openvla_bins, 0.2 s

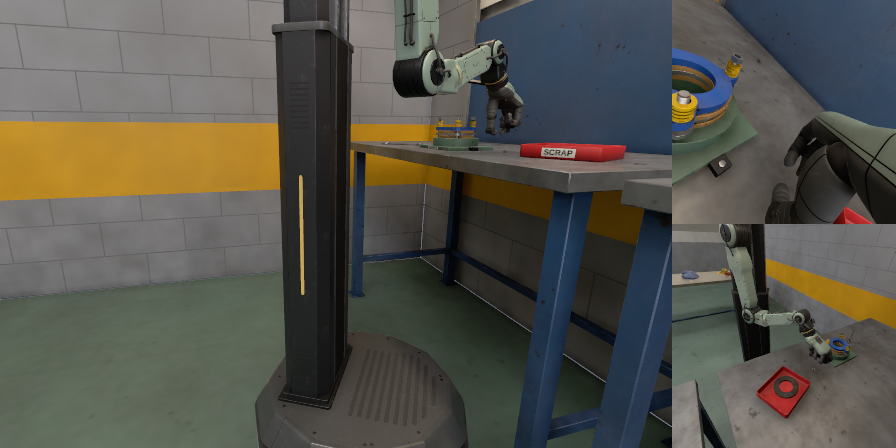R 525 -284 1206, 2 96 27, 82 -17 55, 14, tips 22 32 129, 23 79 130, 8 52 89, -14 48 79. Base. Camera 942, 1 -97 -26

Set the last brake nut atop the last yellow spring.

140 146 114 129 116 126 31 128 128 128 128 128 128 128 128 128 128 128 128 128 128 128
